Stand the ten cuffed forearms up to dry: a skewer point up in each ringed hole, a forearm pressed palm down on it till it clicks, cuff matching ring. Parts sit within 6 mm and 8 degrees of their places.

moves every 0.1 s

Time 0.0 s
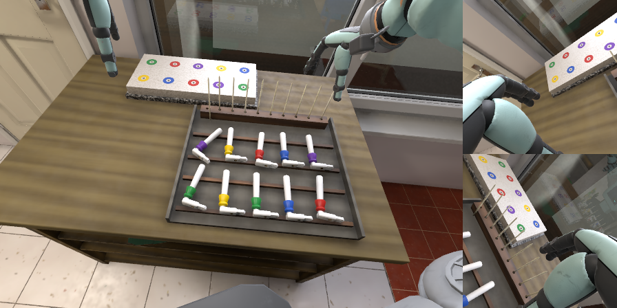C553 R547561342500600500469500595081t513490603i518589604m503590605e618542289 L458544328500600500531500405080t513510603i518411604m503410605e402511266 E482544

R500498498 L499499498
Rt506503501i500503499m500501500
Rt531522501i501508497m500508499
Rt548548489i503521488m500521494 L499498499
Rt542569472i504526481m500528489
Rt509574460i504522481m500525486
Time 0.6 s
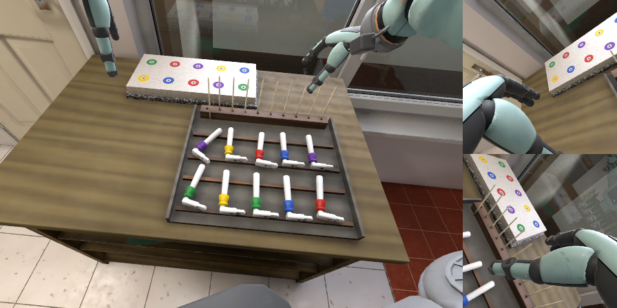C553 R547561342500600500469500595064t562532595i520608594m503610600e618542289 L457544328500600500531500405080t513510603i518411604m503410605e402511265 E482544

Rt487554468i502512488m500518487
Rm500510491
Rt490511493i500504495m500505495
Rt494504498
R499497500t496502500
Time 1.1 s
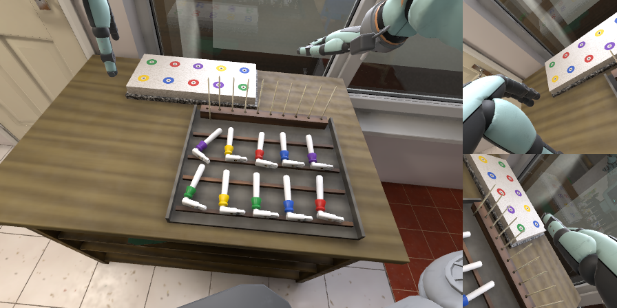C553 R547561342500600500469500595024t549586563i522618585m503628586e618542289 L457544328500600500530500405080t513510603i518411604m503410605e402511265 E482544

R496493505500497501500t497501500
R492487514500492504500e489515516
R487480522500486507500e481524525
R480475528501480508500e469526534
R470472530502474510500e457524540
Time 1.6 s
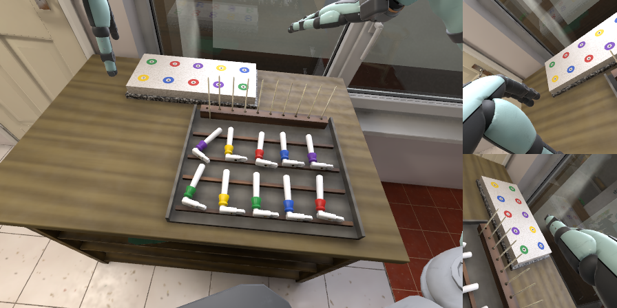C554 R541553352491600498450497587024t546587563i522618585m503629586e609550299 L457544328500600500531500405080t513510603i518411604m503410605e402511266 E482544

R459471529503468511500e446520542
R447472524505462511500e433513542 L499499498
R435473517507459512500e424504538
R425474506508457512500e420494530
R422477495510458511500e421488520
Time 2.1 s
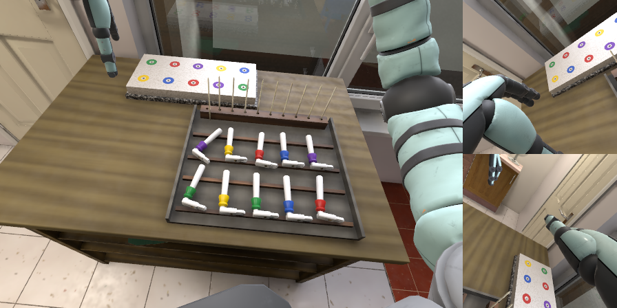C554 R510539364473596492408476531024t546587563i522618584m503629586e573554320 L458544328500600500531500405080t513510603i518411604m503410605e402510265 E482544

R425480486511462510500e428485509
R435484480510469509500
R451488480507477507500
R470493485504485505500
R488496492
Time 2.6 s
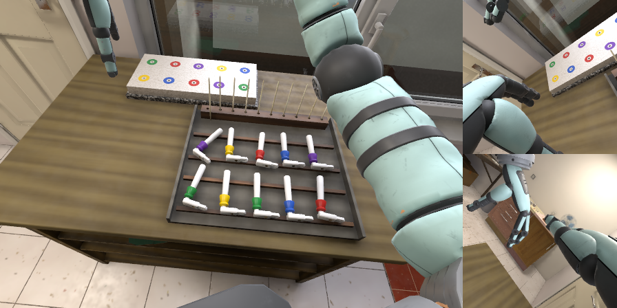C553 R479532356464593489411462476024t546587563i522618584m503629586e545546322 L458544328500600500531500405080t513510603i518411604m503410605e403510265 E482544

R498498498501499501500
hold
hold
hold
hold
R501498498
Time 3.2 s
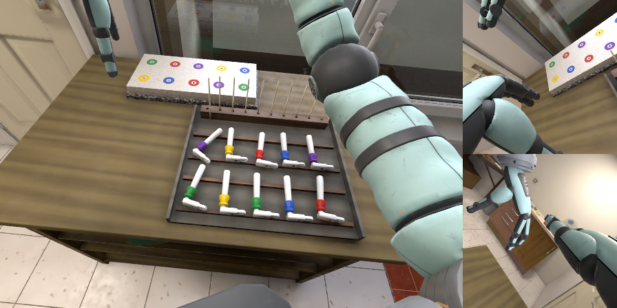C554 R478532356463592489411462475024t546587563i522619584m503629586e544546322 L458544328500600500531500405080t513510603i518411604m503410605e402510265 E482544

R501497497
hold
hold
hold
R500501498 L500501499
R500508499e502507503 L500507500e500504501
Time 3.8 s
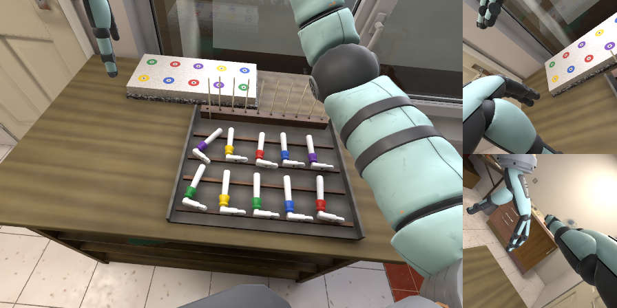C554 R478531355463592489411462475024t546587563i522619584m503629586e544546322 L458544328500600500531500405080t513510603i518411604m503410605e402511265 E482544

R500516501e506515507 L500515500e499508502
R500522502499500500500e507522509 L500521501499500500500e498515503
R500525501i500501499e508526510 L500525501e498517505
R500524500e507527510 L500524500e497518505
R500519498e504525510 L500520498e497519505
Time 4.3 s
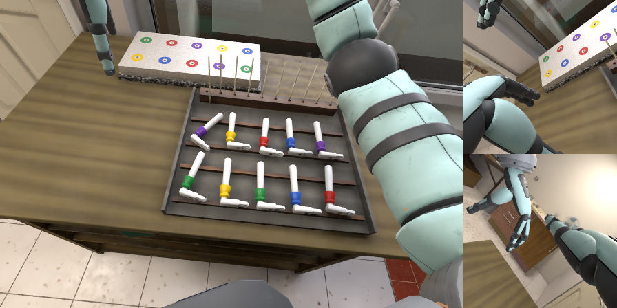C556 R480533351464592489411462475024t546587563i522619583m503629586e551548320 L459545324500600499530499405080t513510603i518411604m503410605e403507261 E482544

R500518497500500500500i500501499e504524510 L500518498e497519505
R500518497i500501499e504523510 L500518498e497519506
R501518498e503522510 L500517499e497519506
R501516499i500501499e503521509 L500516499e498518505
R500516498e503521509 L501516498e498518505
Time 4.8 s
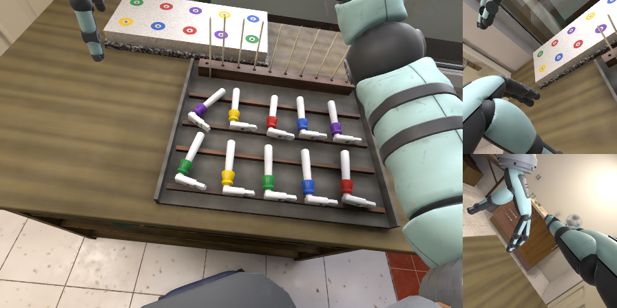C560 R483528342464593489411462476025t546587563i522621582m503629586e558544316 L463540315500600499530499404080t513510603i518411604m503410605e404499255 E482544

R500515498e504520510 L500515498e498518505
R501514497e504519510 L500514497e498518504
R501511496e504517510 L501511497e499515503
R501503495e503510508 L501504496501500500500e500510500
R501497496501500501500e502502504 L501498496e500503498
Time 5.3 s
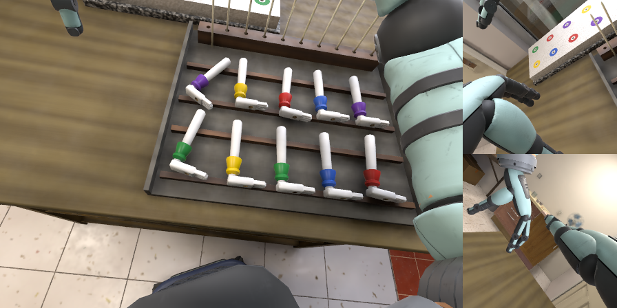C564 R487520333464593489410462477025t546587563i522621581m503629586e564539313 L466533307500600499529499404080t513510603i518411604m503410605e406491248 E482544

R500495496
hold
R500501499
hold
L500500500 B501501498
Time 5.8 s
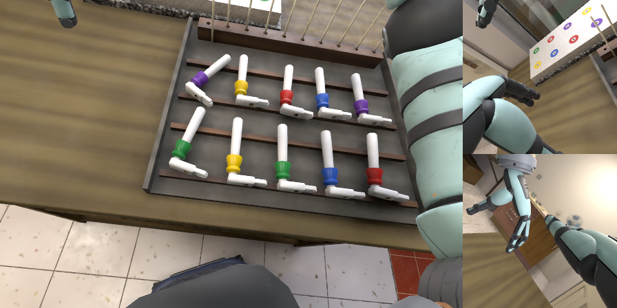C564 R487518332463592490411461476025t546587563i522621581m503629586e565536313 L466531305500600500529500404080t513510603i518411604m503410605e407489247 E482544

B506504488
B513508473
B521512458
B527516445
B531518437
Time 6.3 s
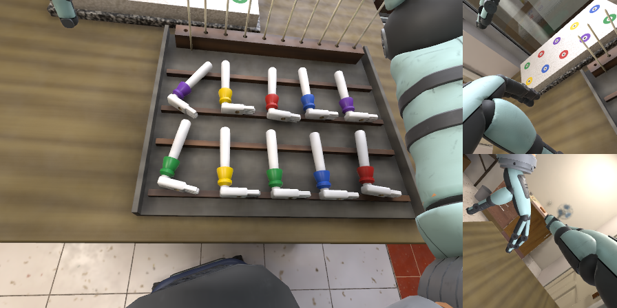C564 R487518332463592490411461476025t546587563i522621581m503629586e566537313 L466531306500600500529500404080t513510603i518411604m503410605e406489252 E482544

B533519435
B532518436
B528516442
B523513453
B516509467
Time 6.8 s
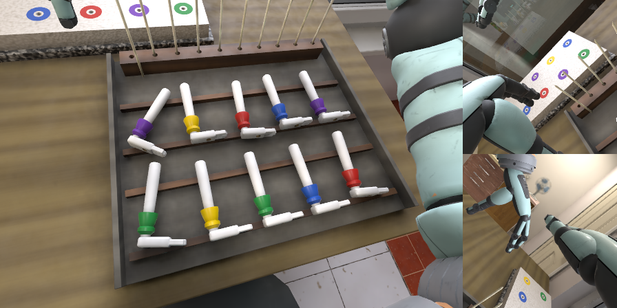C565 R487518331463592490411462476025t546587563i522621581m503629586e565536312 L466531305500600499529499404080t513510603i518411604m503410605e407489246 E482544

B508505484
hold
hold
hold
hold
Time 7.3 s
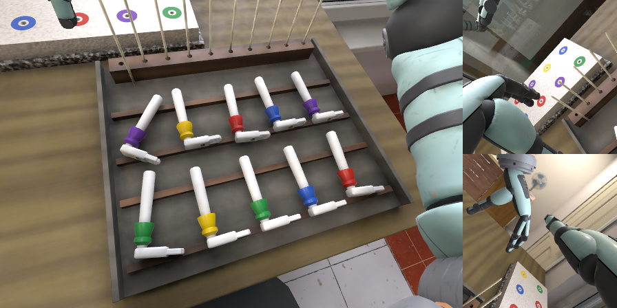C564 R487518331463592490411461476025t546587563i522621581m503629586e565537313 L466530305500600500529500404080t513510603i518411604m503410605e407489247 E482544

hold
hold
hold
hold
E505488
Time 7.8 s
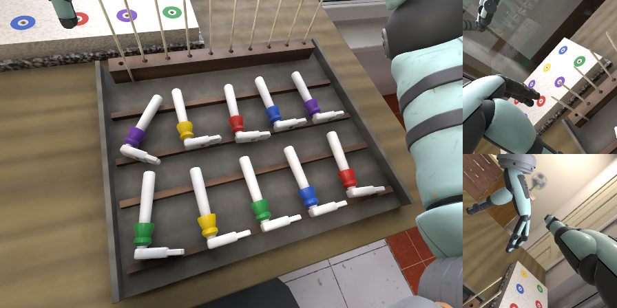C564 R487518332463592490411461476025t546587563i522621581m503629586e565536312 L466531305500600500529500404080t513510603i518411604m503410605e407489247 E482544

E515462
E527433
E533417
E531423
E521448
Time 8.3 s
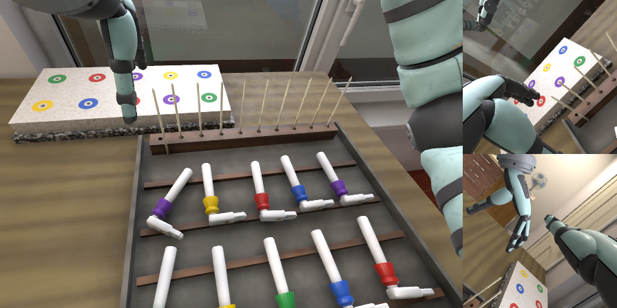C548 R500523327462592495409461487025t546587563i522621581m503629586e575542299 L476536303500600500517500401080t513510603i518411604m503410605e410494253 E489525

hold
hold
hold
hold
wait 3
Li499500500m500506500
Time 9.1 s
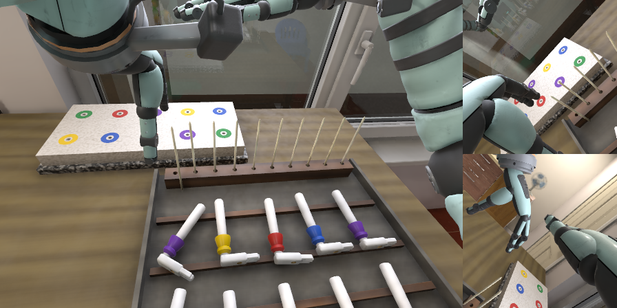C542 R504525326462592496408462491025t546587563i522621581m503629586e578544295 L479538303500600500514500401080t513510603i518411604m503411605e411496255 E491520

Li498500500m500528495
Li496500500m501547477
Li496500500m502542464
Lm503523467
hold
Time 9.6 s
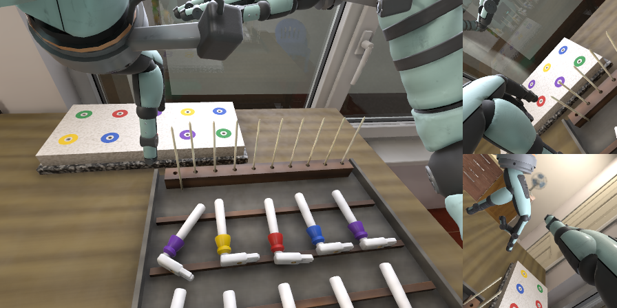C542 R504525326462592496408462490025t546587563i522621581m503629586e578544295 L479538303500600500514500401061t513510603i513412604m505462569e411496255 E491520

Lm500502493
Lm500501495
R500498497500500499500 L501500499501501501500t500498501i500503501
R500495489501500496500 L504507500503507503500t500492501i500508499
R501492481501500492500 L508515501505513506500t500490498i500512493
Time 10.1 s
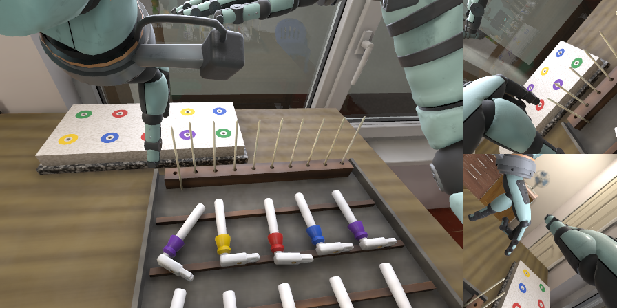C542 R504524323466594497407466490025t546587563i522621581m503629586e578542295 L480541303496600503506503400053t513507604i513419605m505464563e411497256 E491520

R501490476501500491500 L511517501506515508500t500488494i500512489
R501489475501500493500 L514516500506516508500t500492494i500510488
R501490478500499495500 L515515499506516508500i500510493
R501492483500499497500 L514515500507516508500t497503492i501510497
R500495490500500498500 L514515500507516508500i501509499
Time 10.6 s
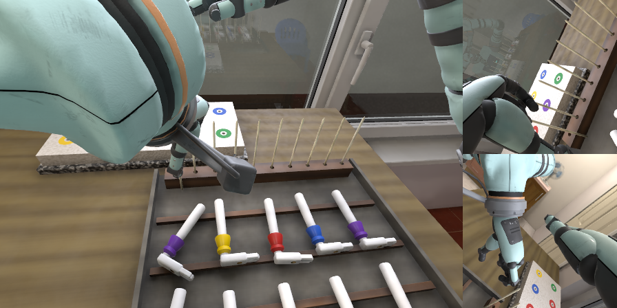C542 R505520312476597498404476489025t546587563i522621581m503629586e581535293 L488550305483597518475513404029t514493601i514437592m505464562e414503263 E491520

R500498496 L513513500506516508500t499500488i501511499
L513513500506516508500t500493492i501505500
L512514501507515508500t500489495i500505500
L510514502507515508500t500489497i500502500
L508514503506516508500t501490499i500502500
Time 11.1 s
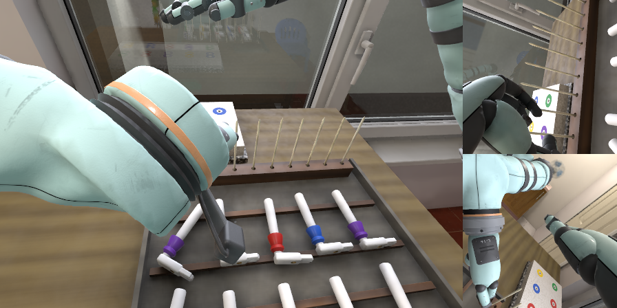C542 R505520312477597497403476490025t546587563i522621581m503629586e581535293 L494558307476590536445518418015t513482590i515446592m505464562e417511268 E491520

L502513505506516508500t501491500
L496512507506516507500t500498499i501506498m500500499
L491510506506516507500t500502500i500501500m500499500
L487507505507516508500t501498500i500499500
L485506504507516508500m500500501
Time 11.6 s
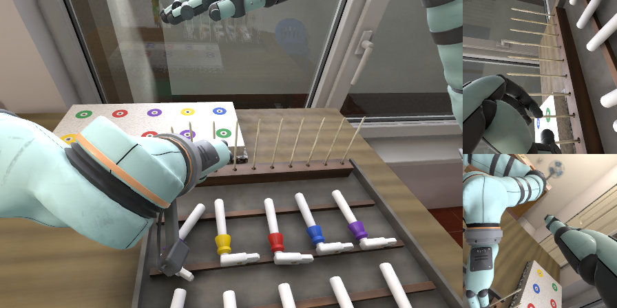C542 R505520312476597497403476490025t546587563i522621581m503629586e581535293 L490564311477581554420516442009t514477591i515447591m505463562e410521269 E491520

L485506503506516508500t500497500i500499500
L485506503506515508500t500494497i501508497m500500499
L485506503506515508500t500499500i499500500m500500499
L486507503506516508500i500498501m500499500
L487508503506516508500m500500501
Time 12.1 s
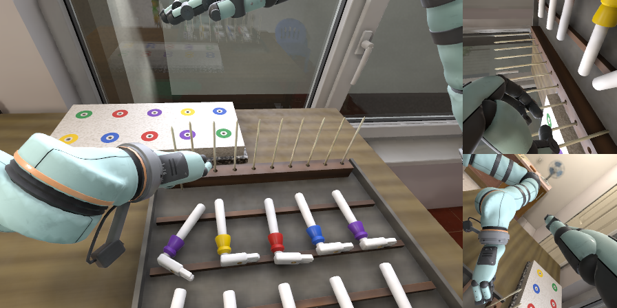C542 R505520312476597497403476490025t546587563i522621581m503629586e581535293 L483568314483572567406509467005t515474590i515448591m505463562e397528263 E491520

L489509503507516509500
L492510503506514508500
L496506501504509504500
hold
L500498499500500501500
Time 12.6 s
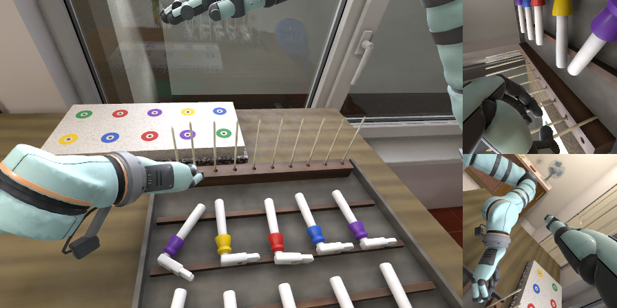C542 R505520312477597497403476490025t546587563i522621581m503629586e581535293 L480572315490564576401500487007t515474591i515447592m505463563e392531259 E491520

hold
hold
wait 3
L501497498
hold
hold
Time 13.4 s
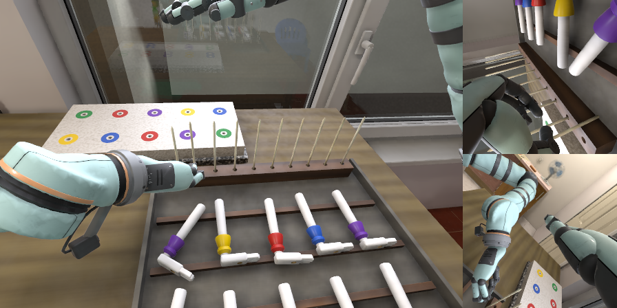C542 R505520312477597497403476490025t546587563i522621581m503629586e581535293 L480571315490564576401500487007t515474591i515447592m505463563e392530259 E491520

hold
L498503507
L497506514500500499500
L498505515
R500498499 L498502512
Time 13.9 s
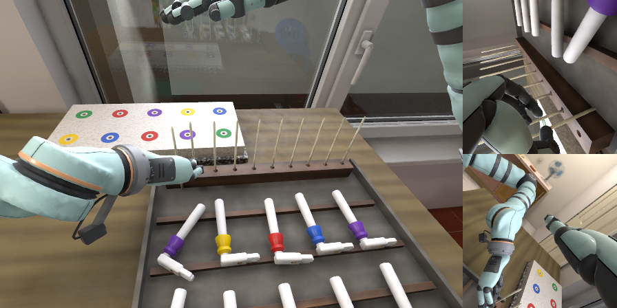C542 R505520312477597497403476490025t546587563i522621581m503629586e581535293 L479574321490565576401501487007t515474591i515447592m505463563e392532260 E491520

L499500509
L500499506
L500499503
hold
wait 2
Lt500494500i500505500
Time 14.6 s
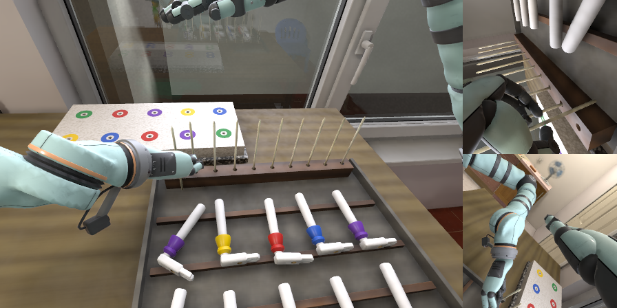C542 R505520312477597497403476490025t546587563i522621581m503629586e581535293 L479574324490564576401501487007t515474591i515447592m505463563e393533261 E491520

hold
Li500505500
Li501505500
Lt500498500i501505500
Lt500498500i501505499
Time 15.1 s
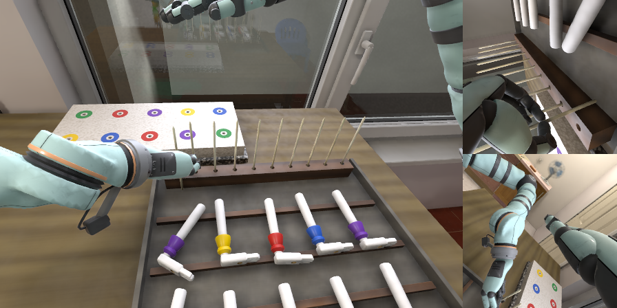C542 R505520312477597497403476490025t546587563i522621581m503629586e581535293 L479574324490564576401501487000t515468591i516454592m505463563e393533261 E491520

Lt500497500i500504499
Lt500499499m500500499
Lt501497498i501503498m500500497
Lt501497497
L500495499t501496498i501504498m500500497
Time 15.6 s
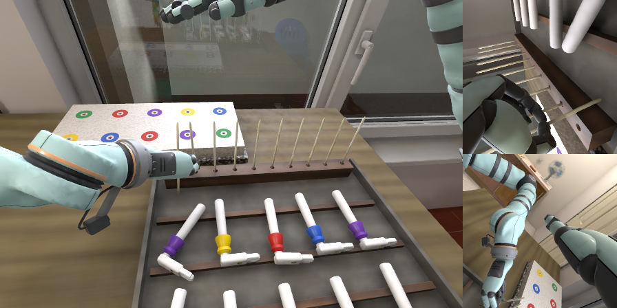C542 R505520312477597497403476490025t546587563i522621581m503629586e581535293 L479574324490564576401501487000t515468591i516456592m505463560e393533261 E491520

L500490498m500500497
L500485498
L500481499m500500497e503485498
L500477499t500495498
L500475499m500500498
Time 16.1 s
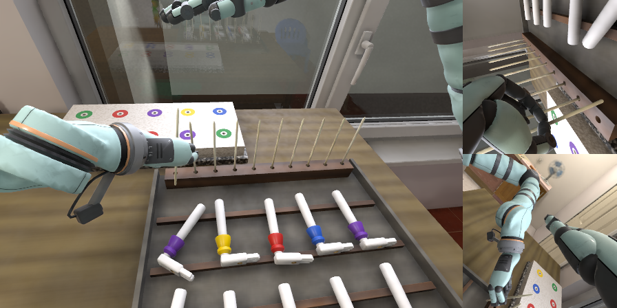C542 R505520312477597497403476490025t546587563i522621581m503629586e581535293 L479566323490564576401501487000t515468591i516456592m505463556e393526259 E491520

L494472504500499500500
L483467512500497500500
R494498501500502500500 L472468519500495500500
R483498505500507500500 L464476524500495500500
R472499509500512500500 L459484528500495500500
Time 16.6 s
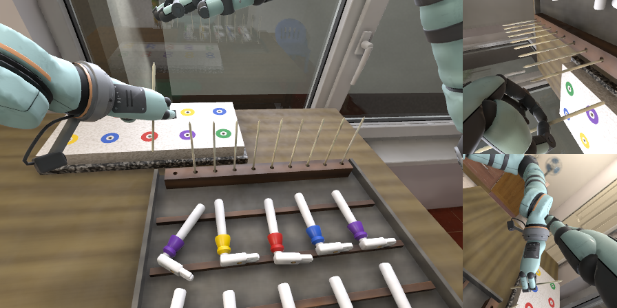C542 R501520314476597498403476494025t546587563i522621581m503629586e579534294 L467551332486565575402500481000t514468591i516456592m505463555e390519253 E491520

R464499512500514500500 L457489529500495500500
R460498514501516501500 L457492529501494501500
R459498514501517501500 L457494529501494501500
R459498514501517501500 L457495529500495500500
R458498514501518500500 L458496529500495500500
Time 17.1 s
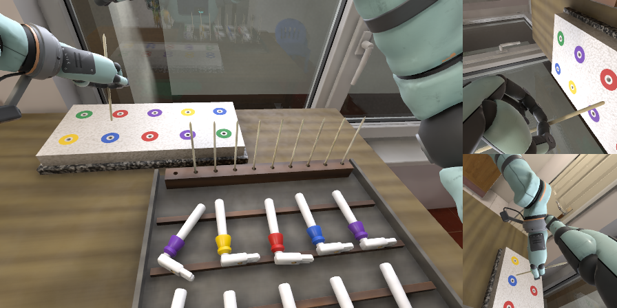C542 R483520321477597504405477520025t546587563i522621581m503629586e564529295 L445548347479565573404500472000t514468591i516456592m505463555e388521251 E491520

R458498515501518500500 L458497529501495501500
R459498515501517501500 L458499529501495501500
R459499514501517501500 L458502529501494501500e509511515
R459499514501517501500 L459505529501494501500e512512518
R461498513501517501500 L463510525501495501500
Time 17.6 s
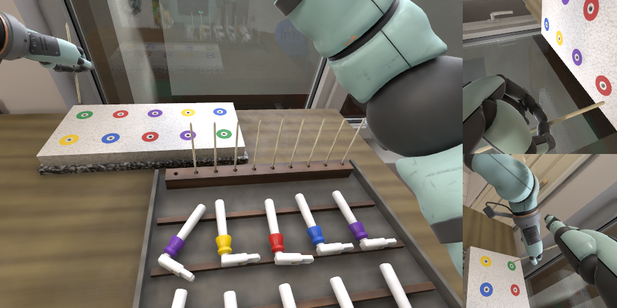C542 R457520331480597512418477552025t546587563i522621581m503629586e543522292 L419549366472565571407500463000t514468591i516456592m505463555e391527257 E491520

R464498513501516501500 L470518521500495501500
R470498511502513501500 L481521514
R477498508502510500500 L492521506501498500500
R486498504501507500500 L500515500
R495498500 L502506498t502495497i500504497m500499499
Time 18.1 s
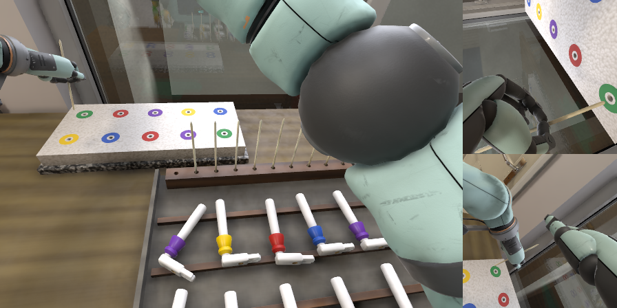C542 R442520337483597516430477568025t546587563i522621581m503629586e524516282 L409559372468565569409501458000t514468591i516456592m505463555e393535261 E491520

hold
hold
hold
hold
R502499498
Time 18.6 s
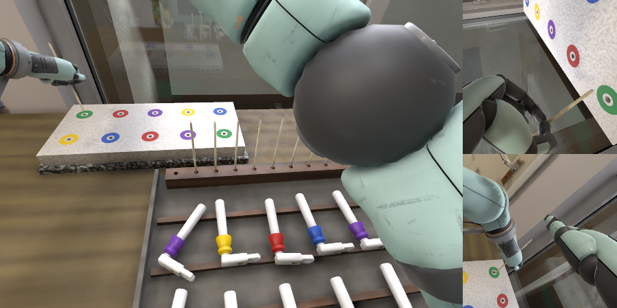C542 R441520337483597517432476569025t546587563i522621581m503629586e523516282 L409561372468564569409500458000t515468591i516456592m505462554e393535261 E491520

R503499498 L502497498
L503497498
hold
hold
L501498498
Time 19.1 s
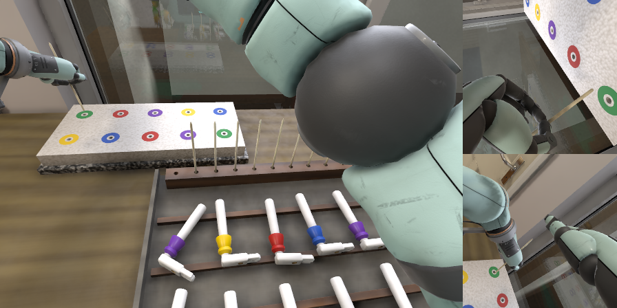C542 R442520337483597517432476569025t546587563i522621581m503629586e524516283 L409560372468564569409500458000t516468591i516456592m505462554e393535261 E491520

L501498498501500501500
L502499498504500504500
L502501498507499508500
L502501498510499511500
L503500497511500511500e497495497
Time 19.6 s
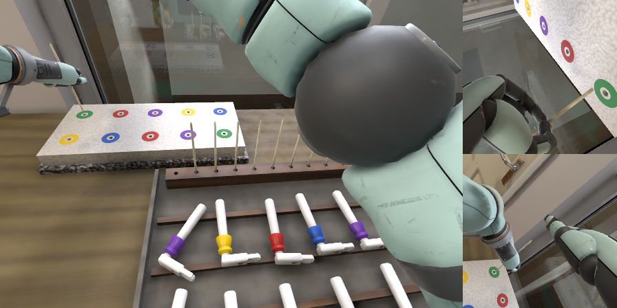C542 R442520337483597517432476569025t546587563i522621581m503629586e524516283 L409561372461553575410495457000t516468591i516456592m505462554e391534259 E491520

L503499497511501510500
L503499497509500509500
L503499498505500506500
hold
Lt499495498
